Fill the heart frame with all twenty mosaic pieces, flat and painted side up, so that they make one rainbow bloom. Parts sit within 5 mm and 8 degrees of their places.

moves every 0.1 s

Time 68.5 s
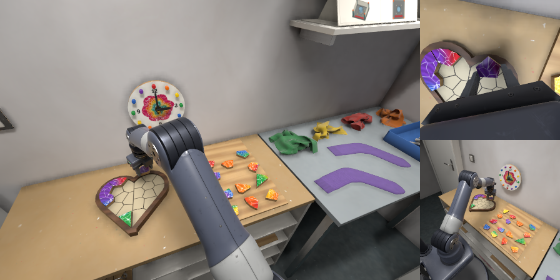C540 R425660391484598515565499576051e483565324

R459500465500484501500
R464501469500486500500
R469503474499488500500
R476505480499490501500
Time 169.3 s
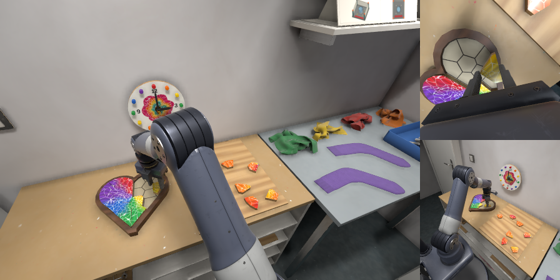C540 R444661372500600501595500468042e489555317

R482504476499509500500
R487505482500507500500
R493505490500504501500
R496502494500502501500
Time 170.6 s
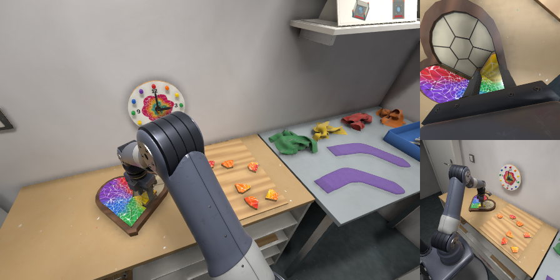C540 R437664363500600500590500457042e485555314

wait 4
R501500500
R501501500
R501503500
R501504499
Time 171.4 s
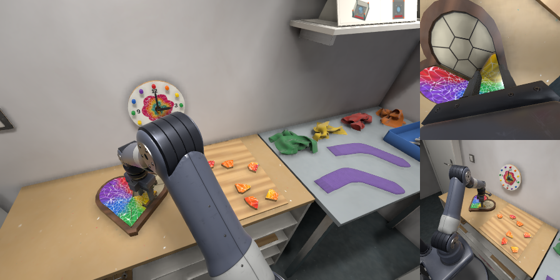C540 R437665363500600500590500457042e485555314

R501505499
R501506499
R502506500
R502504499
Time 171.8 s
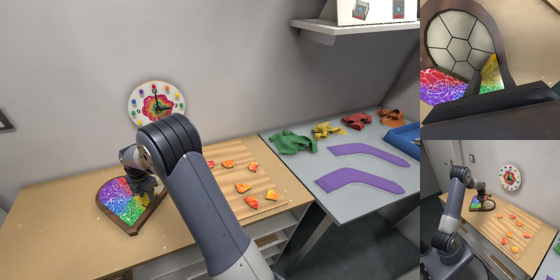C540 R437667363500600500590500457042e484557315

R501502498
R501501497
R501500497
hold
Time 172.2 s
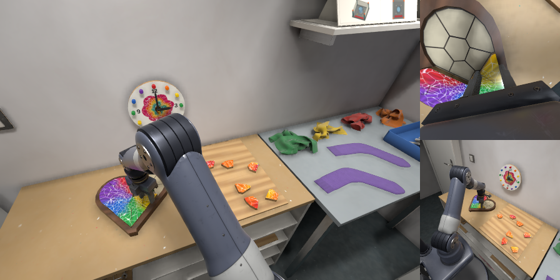C540 R437668362500600500590500457042e484557315

hold
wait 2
R501499499500500500510
R501499499500500500507
hold
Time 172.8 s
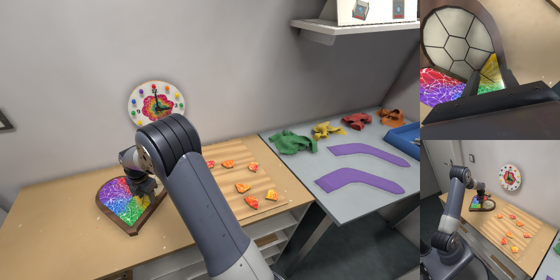C540 R437668362500600500590500457049e483557315

hold
R501498500
R501496500
R504492500500499500500
R508488501500497500500
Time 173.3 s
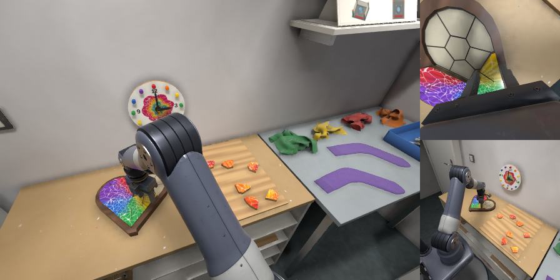C540 R438667362500600500591500458049e484556314

R517488503500492500513
R530490504500486500500
R542493506500481500500
R551496508500477500500
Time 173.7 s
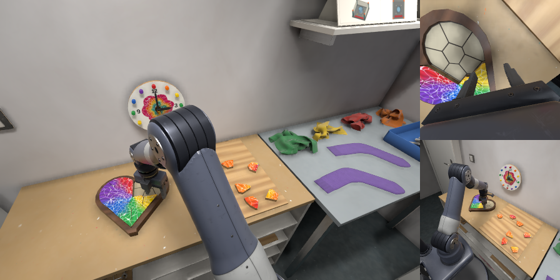C540 R450662364500600500597500476062e492551314

R556499509499474500500
R558499509499472500500
R557499509500472500500
R558499509500472500500
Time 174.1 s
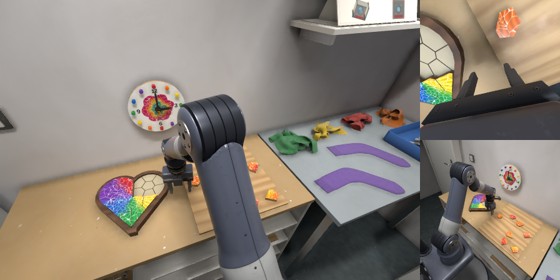C540 R471662368500600500599500512062e504546315

R558499509500473500500
R558499509500472500500
R557499509500472500500
R557500509500472500500
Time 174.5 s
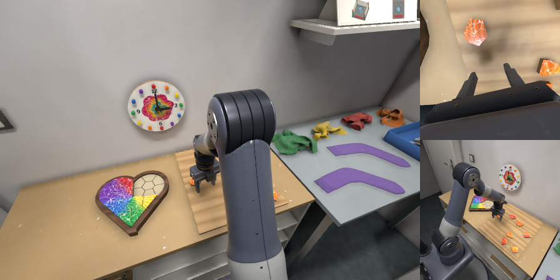C540 R500662373499600500583501556062e516544316

R555500509500473499500
R554500509500473499500
R549500508500475500500
R543502507500478500500
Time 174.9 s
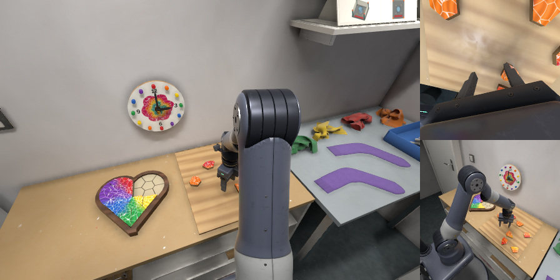C540 R523662377499600500554501584062e526544318

R535504506501482499500
R527506504501486499500
R518505502500490500500
R510503501500495500500
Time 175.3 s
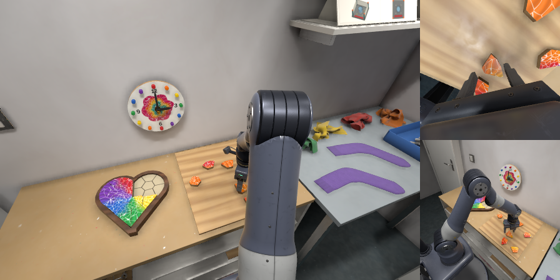C540 R535664379500600500536500593062e532546321

R504502501
hold
hold
hold
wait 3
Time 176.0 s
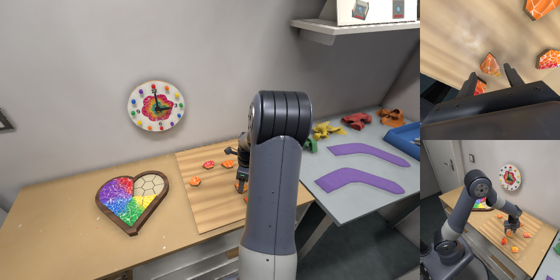C540 R537665380500600500533500594062e532546321

hold
R500500499500499500500
R500502499500498500500
R500505499500498500500
R500507498
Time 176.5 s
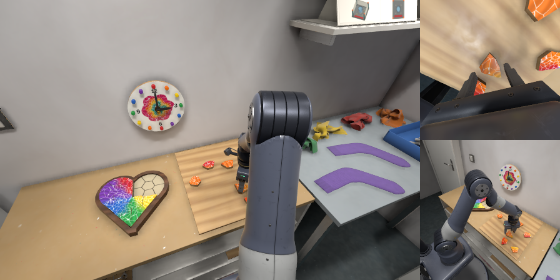C540 R537666380500600500531500595062e532547322

R500509498500499500500
R500510499
R500510500
R500508499
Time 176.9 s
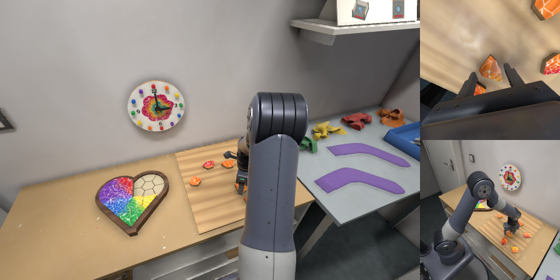C540 R537671380500600500530500595062e532549324

R501505499
R501503500
hold
hold
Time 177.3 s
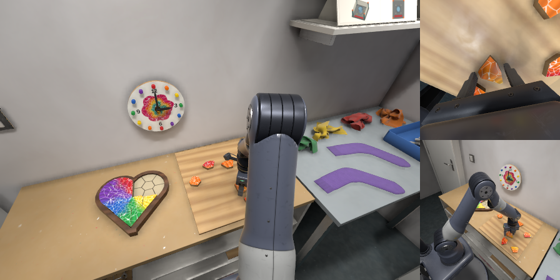C540 R537673380500600500530500595062e533550325

R500499499500500500460
R500499499500500500460
R500499499500500500460
R500499499500500500460
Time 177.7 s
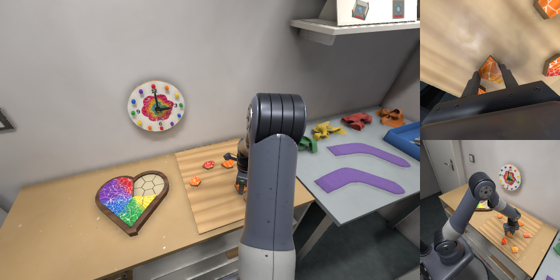C540 R537673380500600500530500595047e532550325

R500500499500500500490
R500500500500500500490
R500499500500500500490
R500498499
R500495499
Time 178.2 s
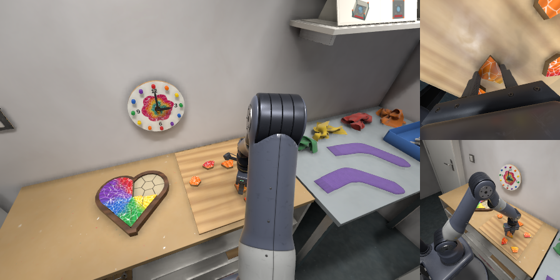C540 R537672379500600500530500595046e532549325

R500491500
R500488500
R501486499
R501486499
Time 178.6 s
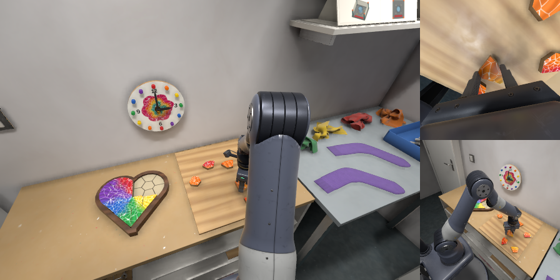C540 R537668379500600500530500595046e532547322

R500490500
R500495500
R500497500
hold
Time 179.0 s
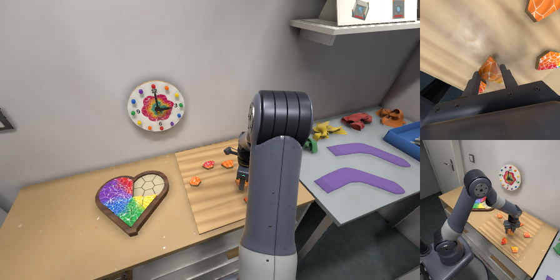C540 R537665380500600500530500595046e532546321

hold
hold
R496498499500502500500
R489495499500505500500
R477492499500511500500
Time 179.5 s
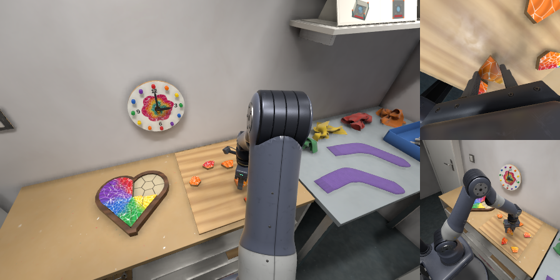C540 R534664380500600500534500594046e531546320

R464490499500518500500
R452492500500523500500
R443495500500528500500
R441498499500530500500
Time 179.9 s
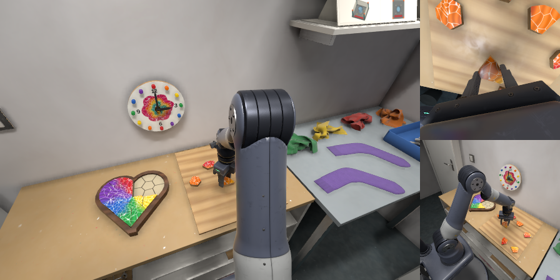C540 R517661380501600500559500581046e522545318

R440499499500530500500
R439499500501530500500
R439500500501531501500
R439500500500531501500
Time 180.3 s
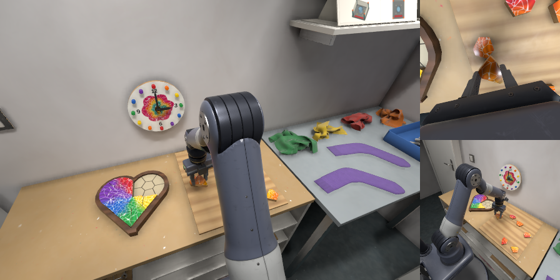C540 R487660379501600500591499541046e509547319

R439500500500531500500
R441500499500530500500
R445500499501528501500
R452502500501526501500
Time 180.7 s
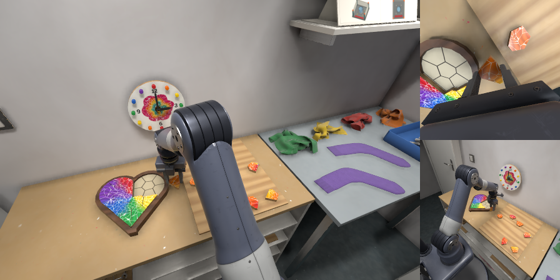C540 R461661379501600500600499497046e497553320

R458504500500523500500
R468506500500518500500
R477507500500513501500
R486505499500508501500
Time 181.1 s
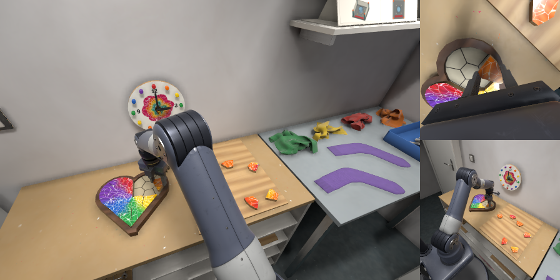C540 R447663379501600500596499471046e488559322

R494503499501504500500
R498500500501502500500
hold
hold
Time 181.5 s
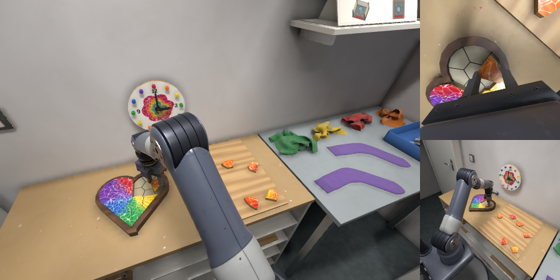C540 R443664379501600500594500465046e487560323

hold
hold
hold
R502499499
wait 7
R502501499
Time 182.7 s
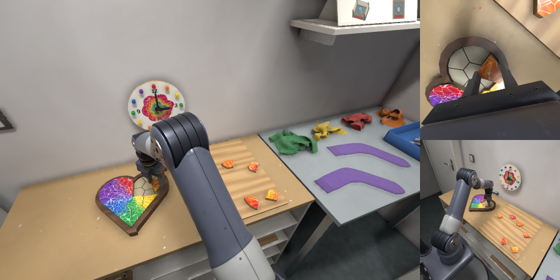C540 R444664379501600500594500465046e487560322

R502503499
R501505500
R501506500500500501500
R501507499
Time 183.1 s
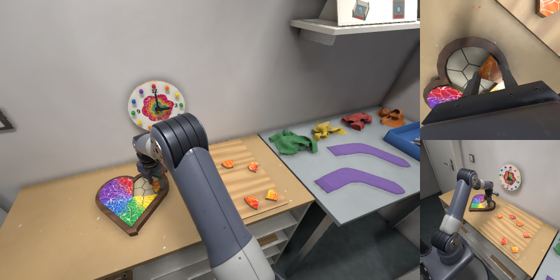C540 R444667379500600500594500465046e487561323

R501506499
R501505499
R502503499
R503501498
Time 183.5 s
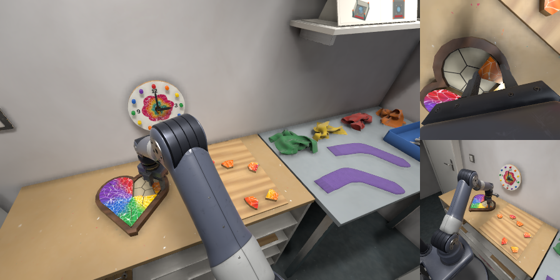C540 R444669379500600500594500465046e486562324

R503500498
hold
R502500498
hold
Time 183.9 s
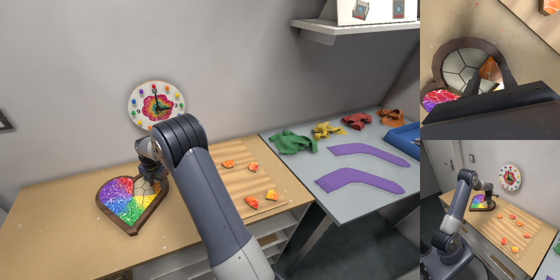C540 R445669378499600500594501465046e487562324

hold
hold
R501500499500500500510
R501500499500500500507
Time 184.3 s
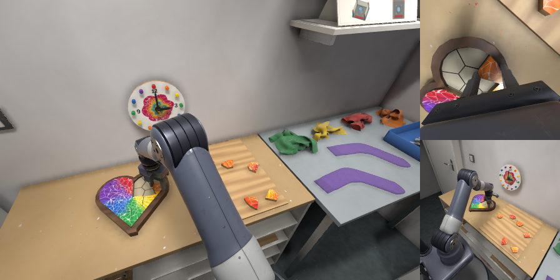C540 R445670378499600500594501465053e487561324

hold
hold
R501497500
R501495500
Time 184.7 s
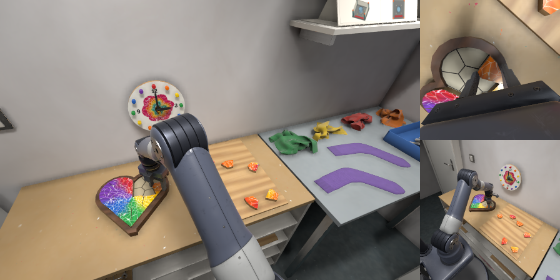C540 R445669378500600500594501465053e487561324

R502491500500499500500
R505487501500497500500
R511485505500492500507
R520487509500484500500
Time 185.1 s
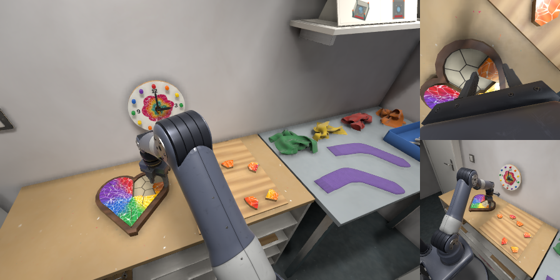C540 R448664380500600500597500474060e489559323

R531490514500476500500
R540495517499469500500
R545498520499464500500
R546499521500463500500
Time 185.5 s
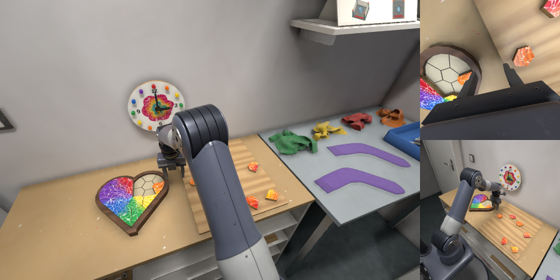C540 R465662388500600500597500522060e497557326

R547499521500462500500
R548499521500461500500
R547500521500461501500
R548500522500461501500
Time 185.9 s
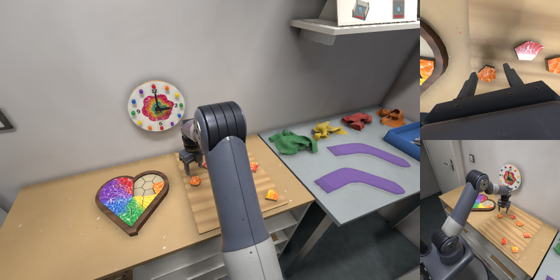C540 R486662398499600499569501573060e507557330

R548500522501461500500
R547499521501461500500
R547499521500462500500
R543500520500464500500
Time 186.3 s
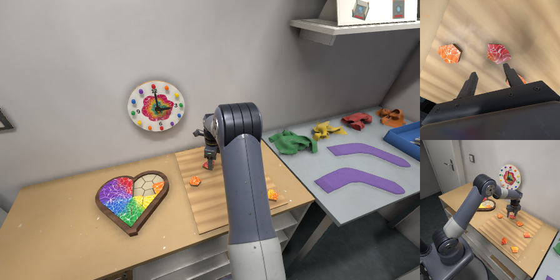C540 R506662408499600500518501598060e517560336

R540501518501466500500
R535502515500469500500
R529504513500474500500
R521506510501481500500
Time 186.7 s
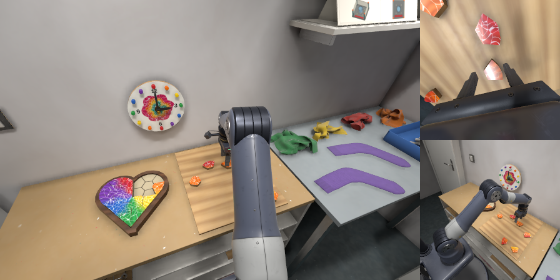C540 R521664415499600499475500597060e524565340

R514505506501487500500
R509503503500492500500
R504501501
R501500499
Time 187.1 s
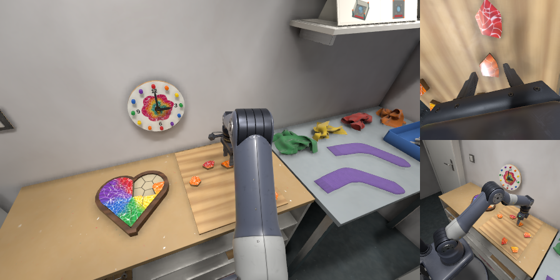C540 R524666416499600499465500594060e526567342

hold
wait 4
R499499499
hold
hold
